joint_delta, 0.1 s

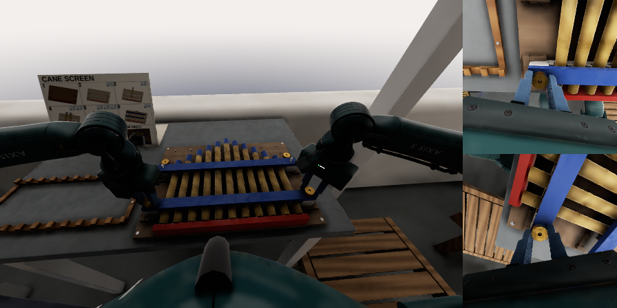R joints 80 65 -77 129 -90 96 -62, 346 -243 69, -1 1 -100, 82 57 0, 26. L joints 98 56 -97 129 -87 87 61, 348 194 66, 0 0 -100, -20 -98 0, 25. Torso joints 303. Base. Head -4 42. Camera 113 -7 425, 74 -6 -67, -8 -100 0

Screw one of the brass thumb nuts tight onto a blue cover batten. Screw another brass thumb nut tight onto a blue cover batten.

R507500492503497498808475 L498500500503496500198475 T501 B500500500
